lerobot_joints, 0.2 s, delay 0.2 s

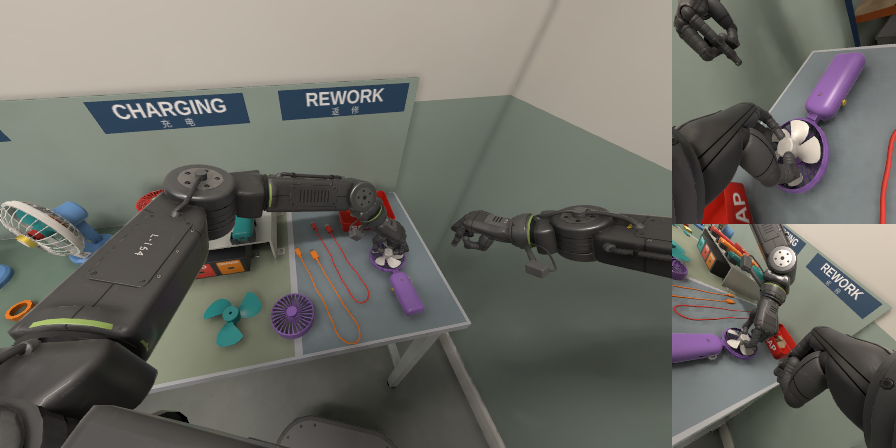R joints 124 56 -147 108 -5 15 96, 524 -188 116, 18 27 -95, 51 79 33, 0, tips 18 37 68, 15 40 104, 5 36 62, -8 33 56, -19 33 50. L joints 86 17 -105 75 116 -43 -43, 535 -50 28, 0 0 -100, -4 100 0, 11, tips 14 -22 91, 15 -55 92, 5 -38 53, -8 -35 47, -18 -35 43. Torso joints 657. Base. Camera 134 14 529, 69 13 -71, 19 -98 0
{"right_j1.pos": 123.7, "right_j2.pos": 56.1, "right_j3.pos": -146.8, "right_j4.pos": 107.6, "right_j5.pos": -4.8, "right_j6.pos": 15.2, "right_j7.pos": 95.8, "right_grip.pos": 0, "right_thumb_x.pos": 17.8, "right_thumb_y.pos": 37.0, "right_thumb_z.pos": 67.6, "right_index_x.pos": 14.5, "right_index_y.pos": 39.5, "right_index_z.pos": 104.4, "right_middle_x.pos": 5.1, "right_middle_y.pos": 36.1, "right_middle_z.pos": 62.1, "right_ring_x.pos": -8.3, "right_ring_y.pos": 33.4, "right_ring_z.pos": 56.0, "right_little_x.pos": -18.6, "right_little_y.pos": 32.5, "right_little_z.pos": 50.1, "left_j1.pos": 86.2, "left_j2.pos": 16.6, "left_j3.pos": -105.2, "left_j4.pos": 75.0, "left_j5.pos": 115.6, "left_j6.pos": -42.7, "left_j7.pos": -42.6, "left_grip.pos": 14, "left_thumb_x.pos": 14.4, "left_thumb_y.pos": -22.3, "left_thumb_z.pos": 90.6, "left_index_x.pos": 15.0, "left_index_y.pos": -54.7, "left_index_z.pos": 92.2, "left_middle_x.pos": 5.4, "left_middle_y.pos": -37.9, "left_middle_z.pos": 52.9, "left_ring_x.pos": -8.0, "left_ring_y.pos": -35.2, "left_ring_z.pos": 47.5, "left_little_x.pos": -18.3, "left_little_y.pos": -35.0, "left_little_z.pos": 42.6, "t1.pos": 656.9, "forward.pos": 0.0, "left.pos": 0.0, "turn_left.pos": 0.0}

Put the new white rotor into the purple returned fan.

{"right_j1.pos": 123.1, "right_j2.pos": 55.9, "right_j3.pos": -146.4, "right_j4.pos": 106.9, "right_j5.pos": -4.6, "right_j6.pos": 15.6, "right_j7.pos": 95.8, "right_grip.pos": 0, "right_thumb_x.pos": 17.8, "right_thumb_y.pos": 36.7, "right_thumb_z.pos": 67.3, "right_index_x.pos": 14.2, "right_index_y.pos": 40.5, "right_index_z.pos": 105.1, "right_middle_x.pos": 5.1, "right_middle_y.pos": 36.1, "right_middle_z.pos": 62.1, "right_ring_x.pos": -8.3, "right_ring_y.pos": 33.4, "right_ring_z.pos": 55.9, "right_little_x.pos": -18.8, "right_little_y.pos": 32.5, "right_little_z.pos": 50.5, "left_j1.pos": 83.6, "left_j2.pos": 15.7, "left_j3.pos": -104.9, "left_j4.pos": 72.5, "left_j5.pos": 115.2, "left_j6.pos": -42.3, "left_j7.pos": -44.6, "left_grip.pos": 0, "left_thumb_x.pos": 14.6, "left_thumb_y.pos": -31.8, "left_thumb_z.pos": 86.1, "left_index_x.pos": 16.6, "left_index_y.pos": -43.5, "left_index_z.pos": 87.2, "left_middle_x.pos": 5.4, "left_middle_y.pos": -37.4, "left_middle_z.pos": 53.6, "left_ring_x.pos": -8.1, "left_ring_y.pos": -34.9, "left_ring_z.pos": 47.8, "left_little_x.pos": -18.1, "left_little_y.pos": -35.1, "left_little_z.pos": 42.5, "t1.pos": 656.5, "forward.pos": -0.1, "left.pos": 0.0, "turn_left.pos": 0.0}
